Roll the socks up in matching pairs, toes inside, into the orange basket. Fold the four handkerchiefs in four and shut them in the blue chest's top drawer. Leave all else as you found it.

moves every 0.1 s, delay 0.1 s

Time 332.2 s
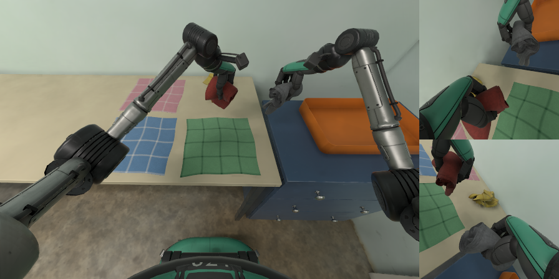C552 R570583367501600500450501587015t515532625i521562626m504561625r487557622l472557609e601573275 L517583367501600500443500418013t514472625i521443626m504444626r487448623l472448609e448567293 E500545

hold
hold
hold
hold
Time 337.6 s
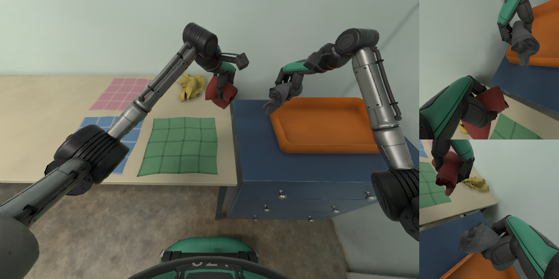C552 R569583367500600500450500587015t515532625i521562626m504561625r487557622l472557609e599573275 L517583367500600500443500418013t514472625i521443626m504444626r487448623l472448609e446567293 E500545

B500490500
B500490500
B500490500
B500490500
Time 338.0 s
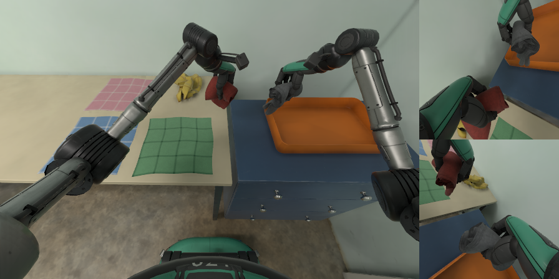C552 R569583367500600500450500587015t515532625i521562626m504561625r487557622l472557609e600573275 L517583368500600500443500418013t514472625i521443626m504444626r487448623l472448609e447567293 E500545

B500491500
B500491500
B500492500
B500492500
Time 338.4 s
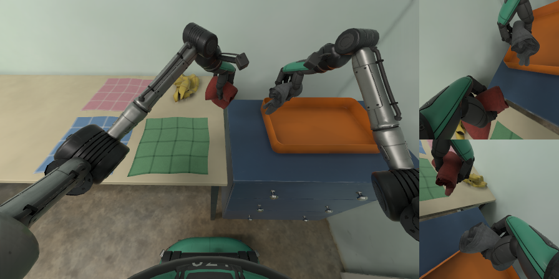C552 R569583367500600500450500587015t515532625i521562626m504561625r487557622l472557609e600573275 L517583367500600500443500418013t514472625i521443626m504444626r487448623l472448609e447567293 E500545

B500492500
B500493500
B500494500
B500494500
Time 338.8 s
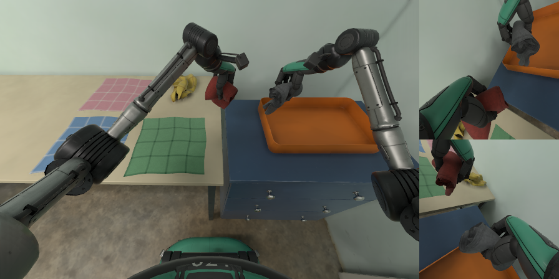C552 R569583367500600500450500587015t515532625i521562626m504561625r487557622l472557609e600573275 L517583367500600500443500418013t514472625i521443626m504444626r487448623l472448609e447567293 E500545

B500494500
B500495500
B499496500
B499497500
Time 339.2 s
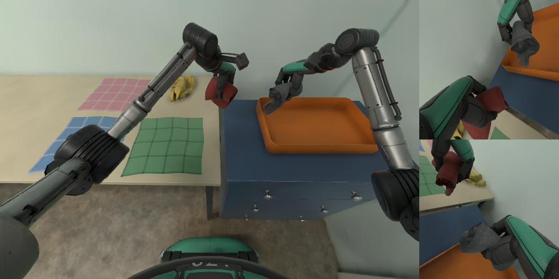C552 R569583367500600500450500587015t515532625i521562626m504561625r487557622l472557609e600573275 L517583367500600500443500418013t514472625i521443626m504444626r487448623l472448609e447567293 E500545

B500497500
hold
B500499500
hold
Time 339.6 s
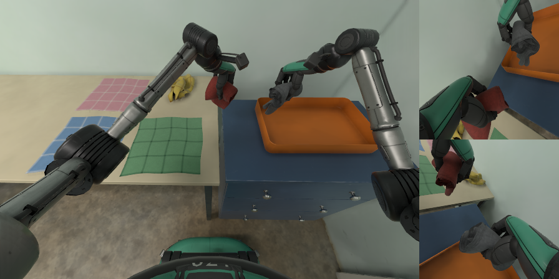C552 R569583367500600500450500587015t515532625i521562626m504561625r487557622l472557609e600573275 L517583367500600500443500418013t514472625i521443626m504444626r487448623l472448609e447567293 E500545

B500497500
B500489500
B500479500
B500475500
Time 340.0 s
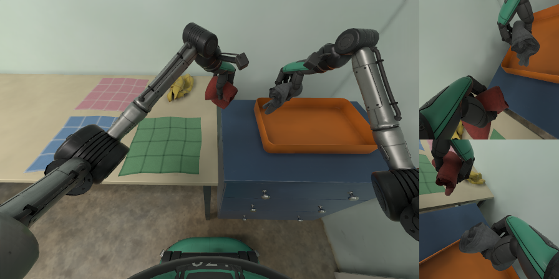C552 R570582367501600500450501587015t515532625i521562626m504561625r487557622l472557609e600573275 L517583368501600500443501418013t514472625i521444626m504444626r487448623l472448609e447567293 E500545

B500481500
hold
hold
hold
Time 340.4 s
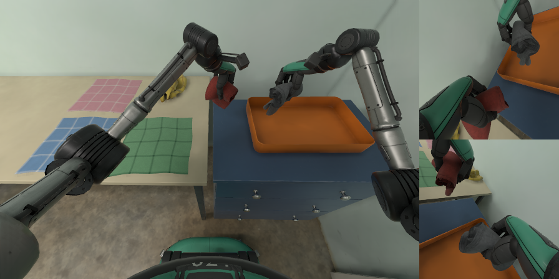C552 R569583367500600500450500587015t515532625i521562626m504561625r487557622l472557609e598573275 L517583367500600500443500418013t514472625i521443626m504444626r487448623l472448609e446567293 E500545

hold
hold
hold
hold
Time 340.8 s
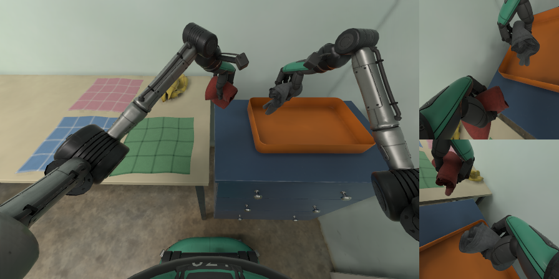C552 R569583367500600500450500587015t515532625i521562626m504561625r487557622l472557609e599573275 L517583367500600500443500418013t514472625i521443626m504444626r487448623l472448609e446567293 E500545

hold
hold
B500499500
B500491500
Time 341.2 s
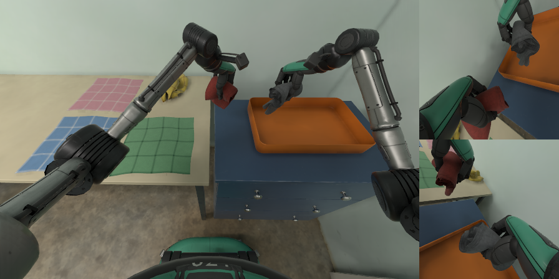C552 R570583367501600500450500587015t515532625i521562626m504561625r487557622l472557609e600573275 L517583368500600500443500418013t514472625i521444626m504444626r487448623l472448609e447567293 E500545

B500480500
B501473500
B501476500
B500486500
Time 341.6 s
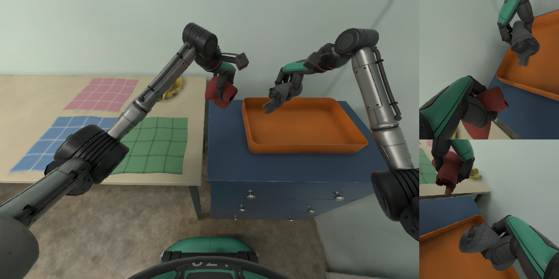C552 R569583367500600500450500587015t515532625i521562626m504561625r487557622l472557609e598573275 L517583368500600500443500418013t514472625i521443626m504444626r487448623l472448609e445567293 E500545

hold
hold
B500500500
B500498500
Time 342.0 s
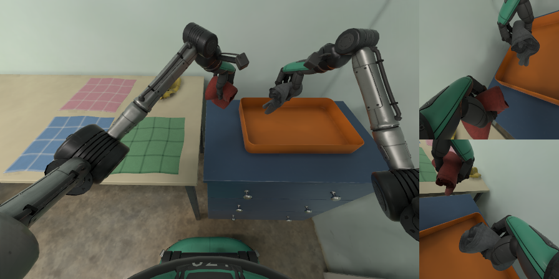C552 R570583367501600500450500587015t515532625i521562626m504561625r487557622l472557609e601573275 L517583368500600500443500418013t514472625i521444626m504444626r487448623l472448609e448567293 E500545

B500496500
B500496500
B500496500
B500496500
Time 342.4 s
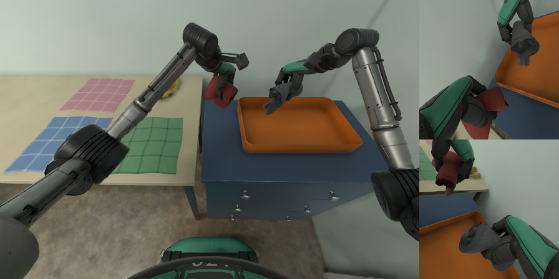C552 R569583367500600500450500587015t515532625i521562626m504561625r487557622l472557609e599573275 L517583367500600500443500418013t514472625i521444626m504444626r487448623l472448609e446567293 E500545

B500495500
B500494500
B501493500
B501493500
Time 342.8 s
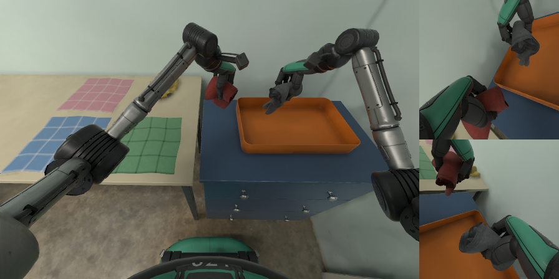C552 R569583367500600500450500587015t515532625i521562626m504561625r487557622l472557609e600573275 L517583368500600500443500418013t514472625i521444626m504444626r487448623l472448609e447567293 E500545

B500493500
B500492500
B500492500
B500491500
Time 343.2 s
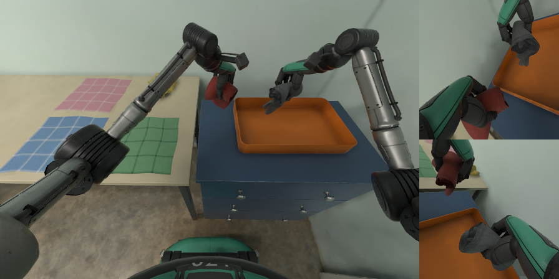C552 R570583367501600500450500587015t515532625i521562626m504561625r487557622l472557609e600573275 L517583368500600500443500418013t514472625i521444626m504444626r487448623l472448609e447567293 E500545

B500491500
B500490500
B500490500
B500490500
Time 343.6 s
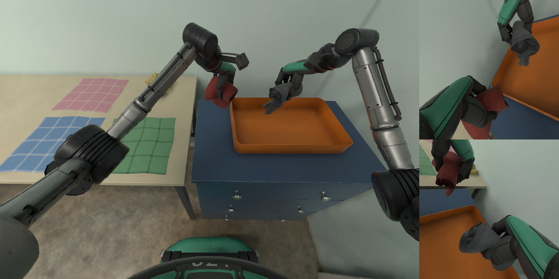C552 R569583367501600500450500587015t515532625i521562626m504561625r487557622l472557609e600573275 L517583367500600500443500418013t514472625i521444626m504444626r487448623l472448609e447567293 E500545

B500490500
B500489500
B501489500
B501489500
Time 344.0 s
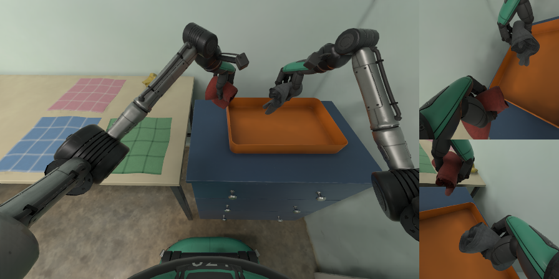C552 R569583367501600500450500587015t515532625i521562626m504561625r487557622l472557609e600573275 L517583368500600500443500418013t514472625i521444626m504444626r487448623l472448609e447567293 E500545

B500489500
B500488500
B500488500
B500489500
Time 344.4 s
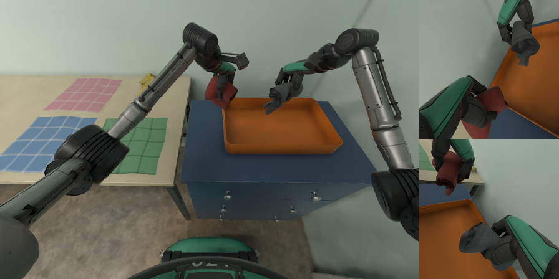C552 R569583367501600500450500587015t515532625i521562626m504561625r487557622l472557609e600573275 L517583368500600500443500418013t514472625i521444626m504444626r487448623l472448609e447567293 E500545

B500489500
B500489500
B500489500
B501489500
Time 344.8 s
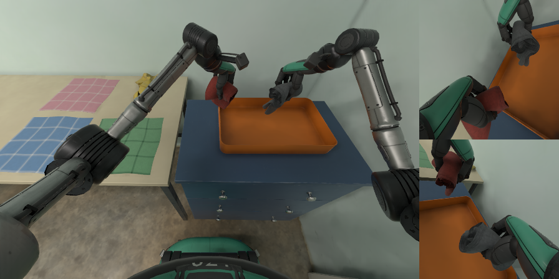C552 R569583367500600500450500587015t515532625i521562626m504561625r487557622l472557609e600573275 L517583367500600500443500418013t514472625i521444626m504444626r487448623l472448609e447567293 E500545

B501489500
B500489500
B500490500
B500490500
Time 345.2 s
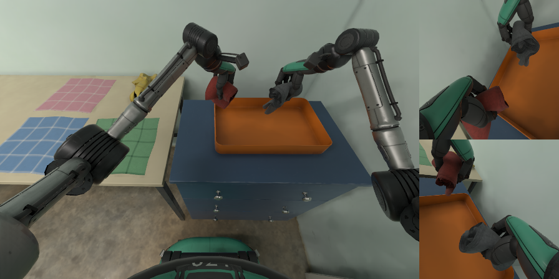C552 R569583367500600500450500587015t515532625i521562626m504561625r487557622l472557609e599573275 L517583367500600500443500418013t514472625i521444626m504444626r487448623l472448609e446567293 E500545

B500490500
B500490500
B500491500
B500492500
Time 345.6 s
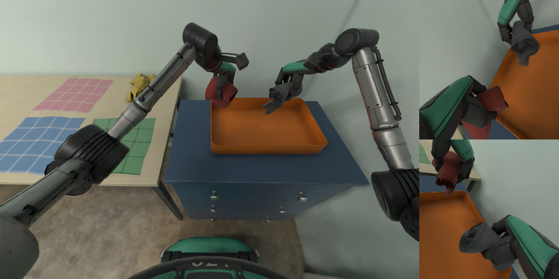C552 R569583367500600500450500587015t515532625i521562626m504561625r487557622l472557609e600573275 L517583368500600500443500418013t514472625i521444626m504444626r487448623l472448609e447567293 E500545

B500492500
B500492500
B500493500
B501494500
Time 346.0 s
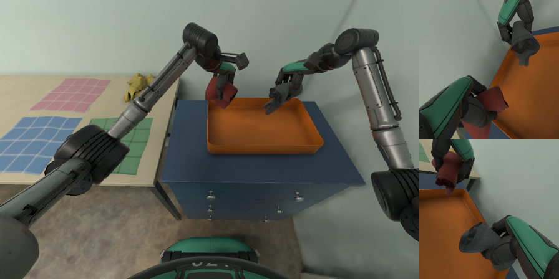C552 R569583367501600500450500587015t515532625i521562626m504561625r487557622l472557609e600573275 L517583368500600500443500418013t514472625i521444626m504444626r487448623l472448609e447567293 E500545

B501494500
B500494500
B500495500
B500496500
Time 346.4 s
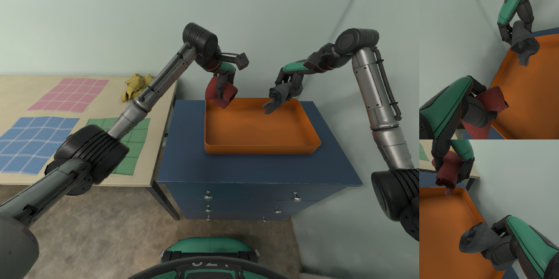C552 R569583367500600500450500587015t515532625i521562626m504561625r487557622l472557609e600573275 L517583367500600500443500418013t514472625i521444626m504444626r487448623l472448609e447567293 E500545

B500497500
B500497500
hold
B500498500
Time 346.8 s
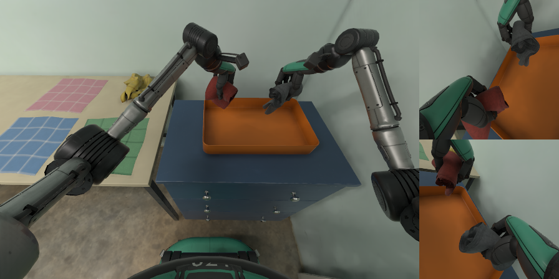C552 R569583367500600500450500587015t515532625i521562626m504561625r487557622l472557609e600573275 L517583368500600500443500418013t514472625i521444626m504444626r487448623l472448609e447567293 E500545

hold
hold
B500497500
B500494501
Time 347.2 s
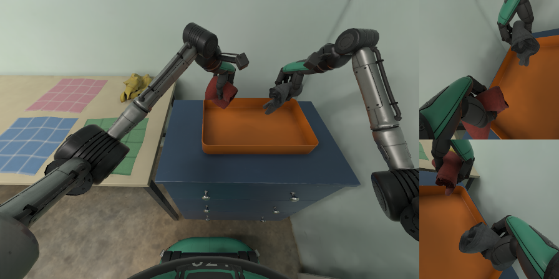C552 R569583367500600500450500587015t515532625i521562626m504561625r487557622l472557609e600573275 L517583368500600500443500418013t514472625i521444626m504444626r487448623l472448609e447567293 E500545

B500495501
hold
hold
hold
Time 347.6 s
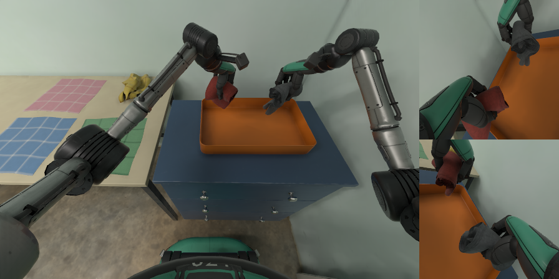C552 R569583367500600500450500587015t515532625i521562626m504561625r487557622l472557609e599573275 L517583367500600500443500418013t514472625i521443626m504444626r487448623l472448609e446567293 E500545

hold
hold
hold
hold
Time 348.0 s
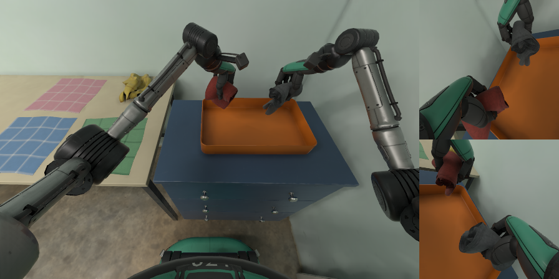C552 R569583367500600500450500587015t515532625i521562626m504561625r487557622l472557609e600573275 L517583368500600500443500418013t514472625i521444626m504444626r487448623l472448609e447567293 E500545

hold
hold
hold
hold
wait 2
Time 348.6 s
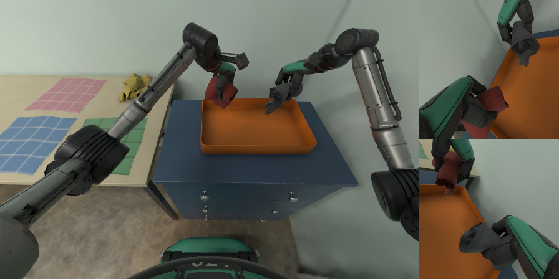C552 R569583367500600500450500587015t515532625i521562626m504561625r487557622l472557609e600573275 L517583367500600500443500418013t514472625i521444626m504444626r487448623l472448609e447567293 E500545

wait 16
R499510500 L501510496
R499520500 L501521493
R499525500 L502527491
R499524499 L502526492
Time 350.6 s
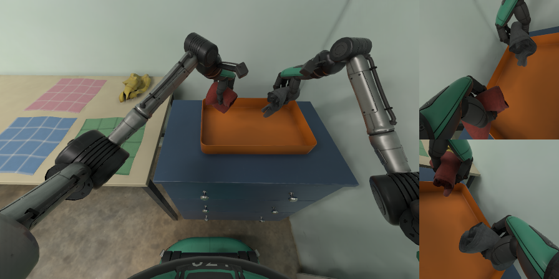C552 R569588367500600500450500587015t515532625i521562626m504561625r487557622l472557609e600574274 L517588366500600500443500418013t514472625i521444626m504444626r487448623l472448609e446569292 E500545

R499524499 L502526491500501500500
R499525500 L502525491
R498525500 L502525491
R498523499500501500500 L502525493
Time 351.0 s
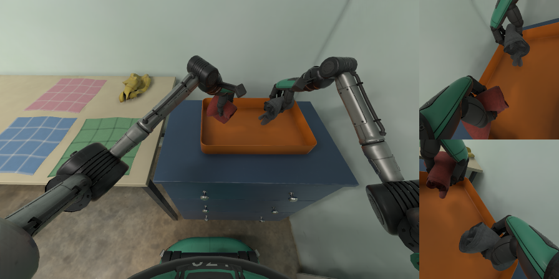C552 R569599368500600500450500587015t515532625i521562626m504561625r487557622l472557609e599578271 L518599362500600500442500418013t514472625i521443626m504444626r487448623l472448609e445575288 E500545

R500519498498501499500 L501521496
R501514498496500498500 L501515500
R501511498495500498500 L502513502
R502510498495500497500 L503512503
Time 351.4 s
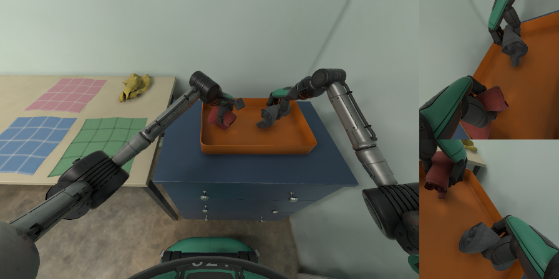C552 R569606367502600496450505587015t515532625i521562626m504561625r487557622l472557609e598580270 L519608361500600500442500418013t514472625i521443626m504444626r487448623l472448609e445578285 E500545

R502510496494500496500 L503511504501500499500
R502508495492500495500 L503509504502500498500
R502507495491500495500 L503508504503500498500
R502507495491500495500 L504508505504500498500
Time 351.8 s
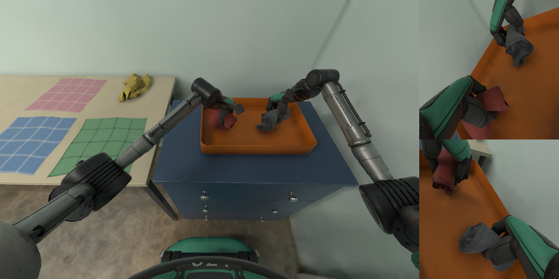C552 R570610365507599487451514586015t515532625i521562626m504561625r487557622l472557609e597578272 L520612363501600502442502419013t514472625i521443626m504444626r487448623l472448609e446579284 E500545

R503507495491500495500 L504508505504500497500
R503508496491500495500 L504508505504500497500
R501508499490500494500 L502507503504500497500
R498508502488500493500 L502507501504500497500
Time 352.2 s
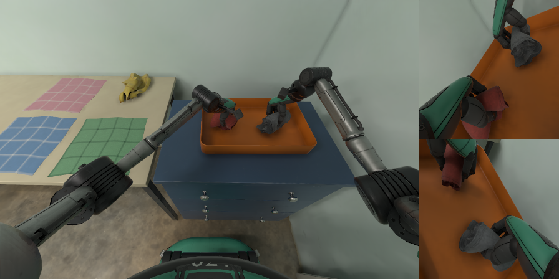C552 R571614363514596475452529583015t515532625i521562625m504561625r487557622l472557609e595576276 L522615365505600507442508419013t514472625i521443626m504444626r487448623l472448609e446581283 E500545

R496507505488500493500 L500507501505500497500
R497507505489500493500m500498500 L500506501505500497500
R498504503493500496500 L500504500
R500501500497500498500 L500501500501499499500
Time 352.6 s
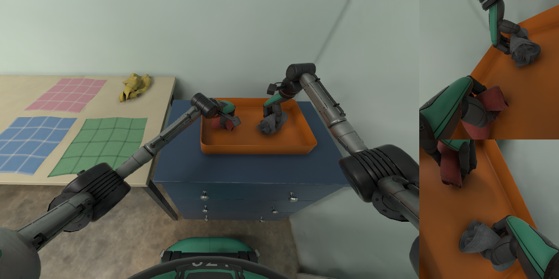C552 R570617364524587457457549576015t515532625i521561625m504561625r487557622l472557609e588571285 L523618366509599514442517420013t514472625i521443626m504444626r487448623l472448609e445584280 E500545

hold
R500500500
hold
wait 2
R500499500501500501500t500508498i500497499m500500499r500501500l500503500 L500501500499500500500t501490498i500504498m500500499r500499499l500497500
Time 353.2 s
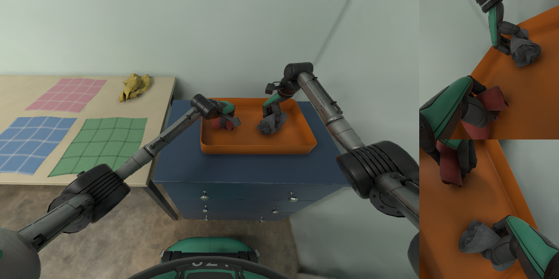C552 R570617364525587456457550575015t515532625i521561625m504561625r487557622l472557609e586570286 L523618366510598514443517420013t514472625i521443626m504444626r487448623l472448609e445584280 E500545

R500499500503500501500t500497499i500506500m500508500r500511501l499511501 L500500501t501500499i500493500m499490500r500492500l498488502
R500499499503500502500t500486500i500515500m500516500r500516500l500521500 L500500501499500501500t501511500i500481500m500485500r500474501l499474501
R500499499503500502500t500484500i500516500m500515500r501518499l500517500 Lt501514500i500480499m500482500r501480499l500478500
R500498500503500502500t500485500i500512500m500510500r500513499l501512499 L500499500499500501500t500514500i500484499m500486500
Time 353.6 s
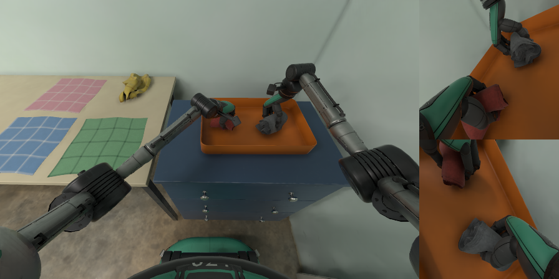C552 R570617364523589460456546577034t515523625i521571625m504573625r487570622l471573610e588571285 L523619366509599513443516419032t515478625i521430626m504432626r487431624l470429611e445584280 E500545

R500499499503500501500t500493500i500509500l501506499 Lt500506500i500493499r500493498l502493498
R500500499503500501500t500498500i500507500 L500498501499500501500i500499500
R501500500503501502500t500501500i500506500 Lt500499500
R501500500502501502500 L500499500499500500500
